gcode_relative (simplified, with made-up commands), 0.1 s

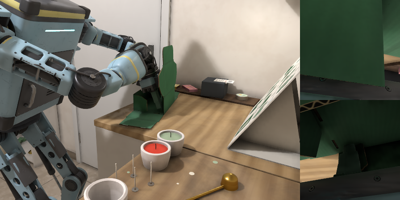R 492 125 878, 38 -5 -93, 10 99 -2, 0. L 508 283 872, 62 -5 -78, 8 100 0, 3. Base. Camera 678 -759 1185, -24 92 -30, 97 25 1

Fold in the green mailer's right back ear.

T1 G91 G1 X-7.4 Y0.7 Z7.6
T2 G91 G1 X0.0 Y0.0 Z0.0 A0.0 B0.0 C0.0 S0.0
